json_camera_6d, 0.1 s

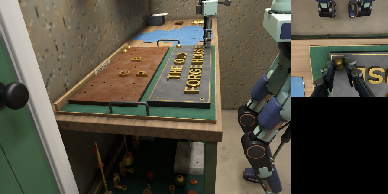R 287 -258 1100, 9 89 45, 0 46 -89, 25. Base. Camera 1202, -9 -89 -46
{"arm": {"position": [0.287, -0.258, 1.100], "rotation": [0.996, -0.080, -0.045, -0.004, 0.457, -0.889], "gripper": 0.025}, "base": [0.000, 0.000, 0.000]}

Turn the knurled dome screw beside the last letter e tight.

{"arm": {"position": [0.288, -0.258, 1.099], "rotation": [0.994, -0.060, -0.088, -0.051, 0.457, -0.888], "gripper": 0.035}, "base": [0.000, 0.000, 0.000]}
